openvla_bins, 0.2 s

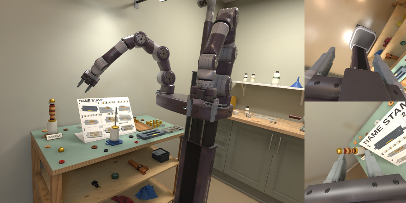R -447 -89 1111, -67 57 47, 73 59 34, 45. L 204 62 731, -9 98 18, -80 -18 57, 94. Base. Camera 1363, 10 -98 -18

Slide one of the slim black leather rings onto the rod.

126 119 164 132 142 125 121 128 128 128 128 128 128 255 128 128 128
